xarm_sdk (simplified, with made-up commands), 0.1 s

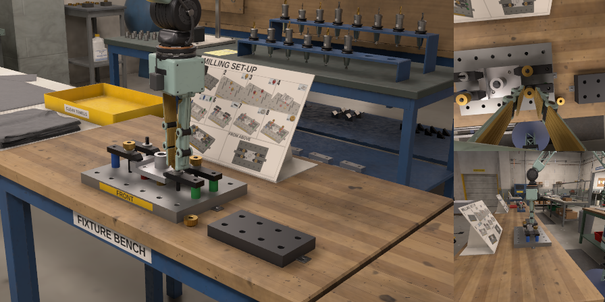R 810 -60 963, 0 0 -100, -23 -97 0, 29. Camera -124 -1056 1436, 70 63 -32, 67 -74 1
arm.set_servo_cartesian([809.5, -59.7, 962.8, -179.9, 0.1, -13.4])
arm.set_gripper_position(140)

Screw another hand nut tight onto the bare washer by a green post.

arm.set_servo_cartesian([809.6, -60.0, 962.0, -179.9, 0.1, -34.3])
arm.set_gripper_position(0)
